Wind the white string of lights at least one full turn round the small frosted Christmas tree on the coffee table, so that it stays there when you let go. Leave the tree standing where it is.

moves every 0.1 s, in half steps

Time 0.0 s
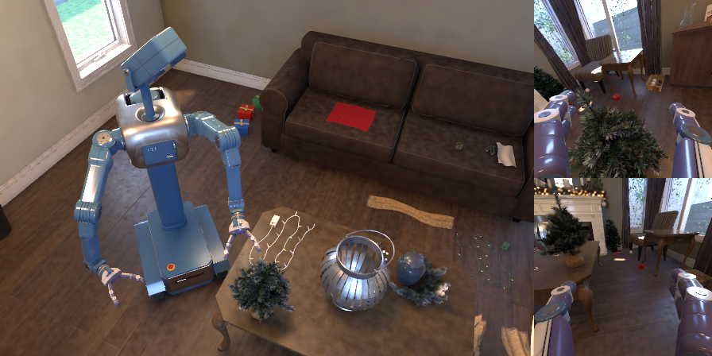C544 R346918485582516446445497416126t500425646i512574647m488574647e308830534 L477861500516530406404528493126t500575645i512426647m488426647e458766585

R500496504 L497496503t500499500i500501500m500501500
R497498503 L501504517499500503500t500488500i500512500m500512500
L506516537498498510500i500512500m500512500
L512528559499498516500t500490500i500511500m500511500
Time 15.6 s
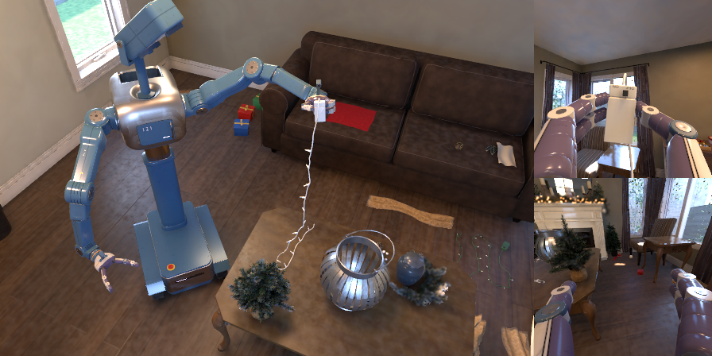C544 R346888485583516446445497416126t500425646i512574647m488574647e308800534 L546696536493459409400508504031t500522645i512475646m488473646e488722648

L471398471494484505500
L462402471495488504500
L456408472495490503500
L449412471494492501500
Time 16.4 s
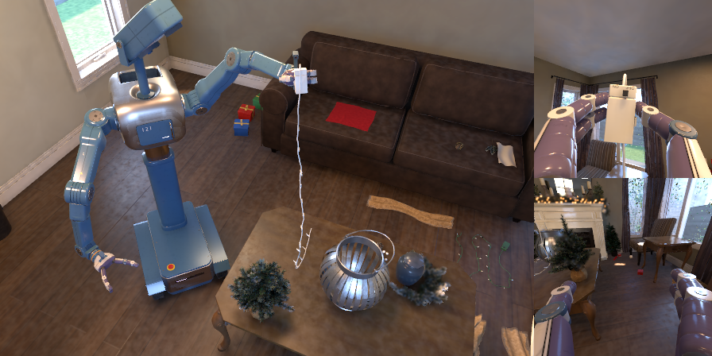C544 R345888485583516446445497416126t500425646i512574647m488574647e308800534 L524658518503452412400506494031t500522645i512475646m488473646e470704636

L421442468494504501500
L413454474494510501500
L409468485493516499500
L405480495492524497500
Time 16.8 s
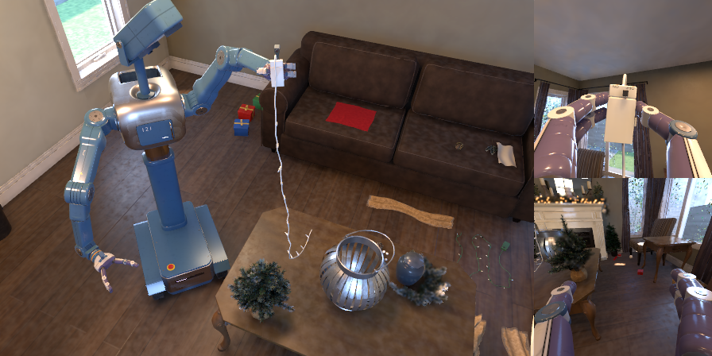C544 R345888485583516446445497416126t500425646i512574647m488574647e308800534 L505649511494448415400506503031t500522645i512475646m488473646e461698631

L402492503492528497500
L402506508494530496500
L402516508497532493500
L398520503498532492500
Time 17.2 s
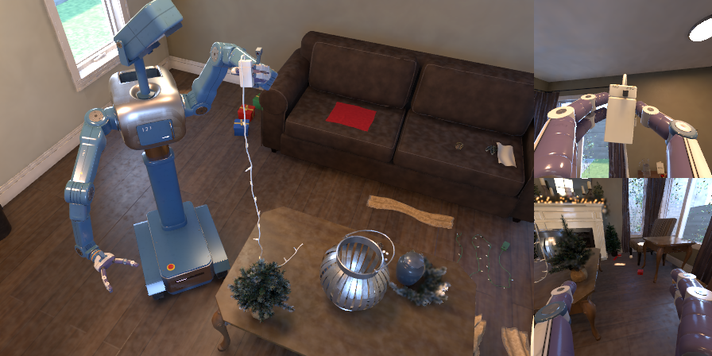C544 R346888485583516446446497416126t500425646i512574647m488574647e308800534 L483651511473445421404509526031t500522645i512475646m488473646e455695632

L395524498500532491500
L396528493502528490500
L400532489504524489500
L403534481507520490500
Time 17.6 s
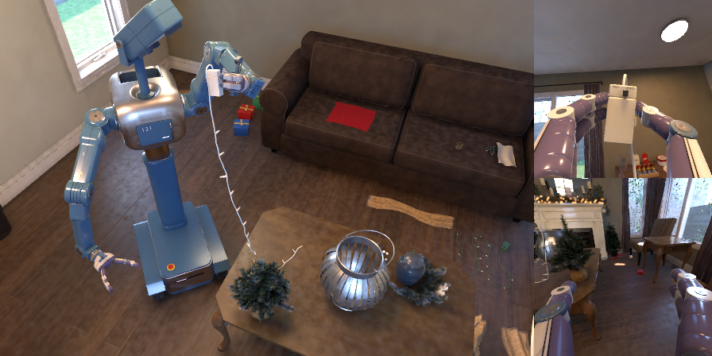C544 R346888485583516446446497416126t500425646i512574647m488574647e308800534 L461657508455449426411515544031t500522645i512475646m488473646e449693630

L404538474508516490500
L407542466510512489500
L416544457513508490500
L425550449515502491500
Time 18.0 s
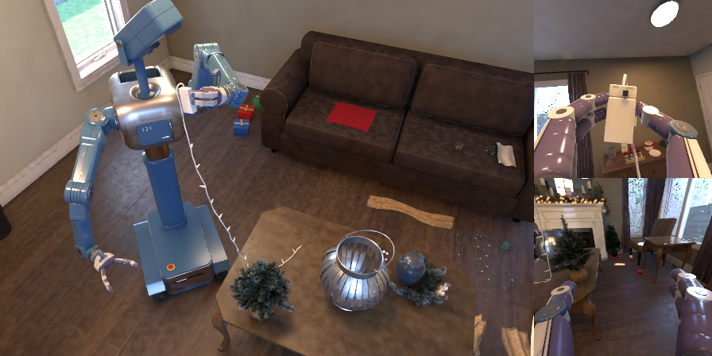C544 R345888485583516446445497416126t500425646i512574647m488574647e308800534 L441667499446460426416516552031t500522645i512475646m488473646e439691623

L441554444515498491500
L459560440516494492500
L472568436517490494500
L485570434516488497500
